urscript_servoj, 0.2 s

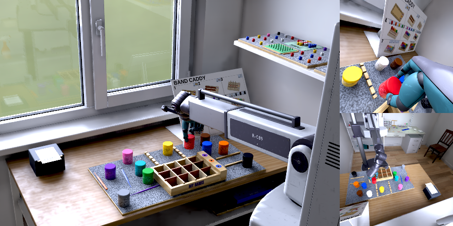R joints 13 81 198 -35 -66 72, 746 -253 122, 0 0 -100, 27 -96 0, 18, tips 15 19 122, 15 72 123, 7 33 78, -8 30 71, -17 30 62. Torso joints 691. Base. Camera -386 1013 1000, 64 -65 -41, -70 -71 3
servoj([0.2269, 1.4089, 0.198, -0.6178, -1.1448, 1.2580])
rq_move(205)
set_thumb([0.015, 0.019, 0.122])
set_index([0.015, 0.072, 0.123])
set_middle([0.007, 0.033, 0.078])
set_ring([-0.008, 0.030, 0.071])
set_little([-0.017, 0.030, 0.062])
set_torso([0.691])
set_base([0.000, 0.000, 0.0000])

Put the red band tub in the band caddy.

servoj([0.1444, 1.4303, 0.177, -0.6272, -1.2109, 1.3147])
rq_move(246)
set_thumb([0.016, 0.035, 0.119])
set_index([0.017, 0.056, 0.120])
set_middle([0.007, 0.032, 0.074])
set_ring([-0.008, 0.029, 0.067])
set_little([-0.016, 0.030, 0.059])
set_base([0.000, 0.000, -0.0002])
